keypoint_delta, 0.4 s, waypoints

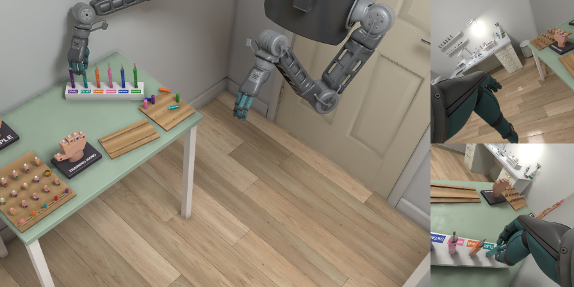R -415 1411 1555, 3 99 10, -30 10 -95, 15, tips 15 32 125, 24 62 125, 6 61 125, -10 40 66. L 190 1234 1232, 0 100 0, 52 0 85, 96, tips 15 12 123, 21 -106 124, 4 -106 125, -13 -107 122. Base. Camera 2301, 5 76 65, 100 -7 0

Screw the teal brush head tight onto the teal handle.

R500501500498500490503498507t500506500i500496501m500496501r500500499 L500499500 B500500500
